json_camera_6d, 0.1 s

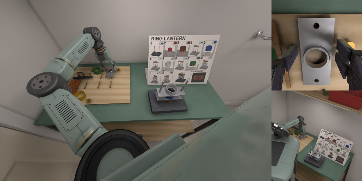R -201 -169 702, 18 60 78, 98 -13 -12, 71. Base. Head -27 52. Camera 481, 0 -62 -79
{"arm": {"position": [-0.201, -0.169, 0.702], "rotation": [-0.034, -0.787, 0.616, 0.984, -0.134, -0.118], "gripper": 0.071}, "base": [0.000, 0.000, 0.000], "head": [-0.472, 0.906]}

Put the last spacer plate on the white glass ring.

{"arm": {"position": [-0.201, -0.169, 0.702], "rotation": [-0.034, -0.787, 0.616, 0.984, -0.134, -0.118], "gripper": 0.047}, "base": [0.000, 0.000, 0.000], "head": [-0.471, 0.906]}
